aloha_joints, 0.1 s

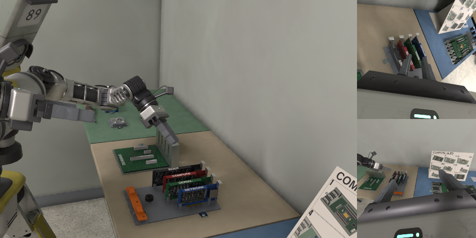R joints 8 75 52 140 -80 71 11, 337 -254 418, 83 48 -29, 54 -81 22, 110. L joints 53 47 -44 121 -127 74 53, 505 131 187, 64 -38 -67, -22 -92 31, 27. Torso joints 415. Base. Camera 543 -867 665, -2 93 -38, 100 4 5
[0.932, 0.817, -0.771, 2.116, -2.210, 1.289, 0.929, 0.24, 0.134, 1.307, 0.909, 2.450, -1.396, 1.240, 0.184, 1.00, 0.415, 0.000, 0.000, 0.000]

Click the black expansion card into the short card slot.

[0.978, 0.741, -0.843, 2.065, -2.329, 1.427, 1.030, 0.24, 0.133, 1.307, 0.909, 2.450, -1.396, 1.240, 0.184, 1.00, 0.415, 0.000, 0.000, 0.000]
